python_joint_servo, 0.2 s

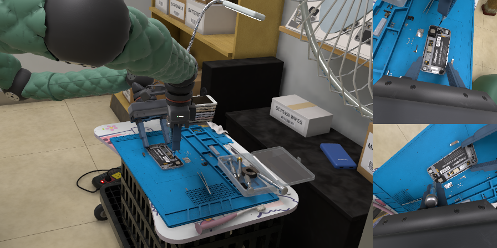R joints 90 23 -114 94 88 -66 -109, 772 0 75, 0 0 -100, 0 100 0, 10. L joints 20 29 -28 106 60 -74 144, 729 105 26, 22 -63 -74, -94 -34 0, 57. Torso joints 441. Base. Camera 644 -1005 618, 14 89 -43, 99 -12 6
right.servo_j([1.578, 0.402, -1.982, 1.639, 1.542, -1.155, -1.896])
right.gripper.move(0.010)
left.servo_j([0.341, 0.498, -0.481, 1.858, 1.053, -1.289, 2.509])
left.gripper.move(0.057)
torso.move(0.441)
base.move(0.000, 0.000, 0.000)

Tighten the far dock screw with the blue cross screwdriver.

right.servo_j([1.582, 0.402, -1.986, 1.643, 1.537, -1.156, -2.362])
right.gripper.move(0.000)
left.servo_j([0.340, 0.497, -0.482, 1.857, 1.051, -1.288, 2.509])
torso.move(0.438)
